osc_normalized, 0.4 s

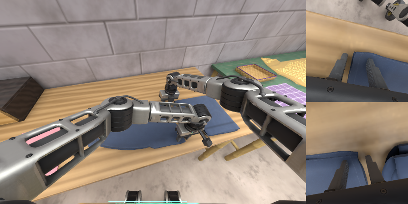R 556 -85 815, -3 10 -99, 26 -96 -10, 36. L 333 -153 816, -3 10 -99, -27 96 11, 40. Base. Head 0 48. Camera 119 0 1335, 67 0 -74, 0 -100 0

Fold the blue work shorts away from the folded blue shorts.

[-0.001, -0.002, -0.019, 0.000, 0.000, 0.000, 0.34, 0.003, 0.001, -0.020, 0.000, 0.000, 0.000, 0.28, 0.000, 0.000, 0.000, 0.000, 0.000]
